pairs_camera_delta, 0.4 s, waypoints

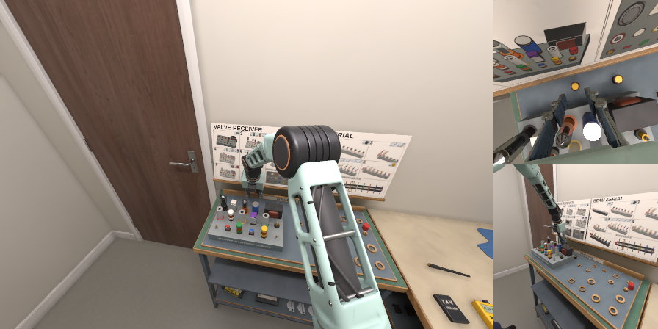R 38 166 855, 6 64 77, 98 10 -16, 44. Base. Camera 714, 0 -84 -55

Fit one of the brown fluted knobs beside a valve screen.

position x=+1 y=+23 z=+21 rotation rx=+0.4 ry=+0.0 rz=+0.0 | base forward=+0 left=+0 turn_left=+0.0
